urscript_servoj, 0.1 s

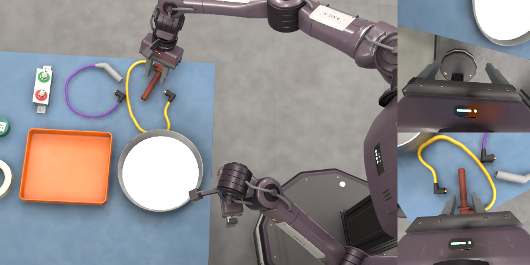R joints 58 47 -58 34 -70 7 12, 587 -442 28, 24 35 -91, 83 -56 0, 38. L joints 18 -7 -41 95 16 -114 26, 442 -41 107, 0 0 -100, 0 -100 0, 110. Torso joints 770. Camera 612 253 1563, -8 -31 -95, -99 12 4
servoj([1.0173, 0.8146, -1.0187, 0.5858, -1.2247, 0.1177, 0.2168]) # right
rq_move(167) # right
servoj([0.3220, -0.1247, -0.7086, 1.6500, 0.2878, -1.9886, 0.4455]) # left
rq_move(0) # left
set_torso([0.770])

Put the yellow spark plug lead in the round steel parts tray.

servoj([1.0263, 0.7723, -1.0385, 0.5221, -1.2046, 0.1279, 0.1965]) # right
